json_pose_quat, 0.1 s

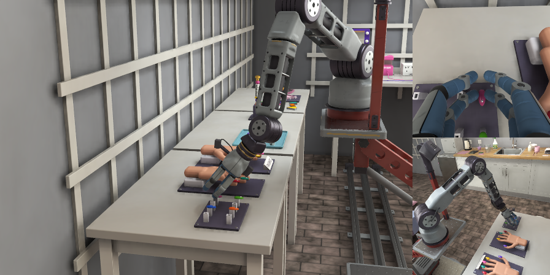R 645 469 59, 64 -1 -77, 0 -100 1, 9, tips 18 -13 146, 18 12 147, -18 13 147, -18 -12 147. Camera 324 1876 606, 23 -94 -26, -97 -23 -2
{"arm": {"position": [0.645, 0.469, 0.059], "rotation": [0.004, 0.941, -0.001, 0.338], "gripper": 0.009, "thumb": [0.018, -0.013, 0.146], "index": [0.018, 0.012, 0.147], "middle": [-0.018, 0.013, 0.147], "ring": [-0.018, -0.012, 0.147]}}

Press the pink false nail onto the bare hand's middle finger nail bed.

{"arm": {"gripper": 0.000, "thumb": [0.018, -0.008, 0.146], "index": [0.018, 0.007, 0.147], "middle": [-0.018, 0.010, 0.146], "ring": [-0.018, -0.008, 0.147]}}
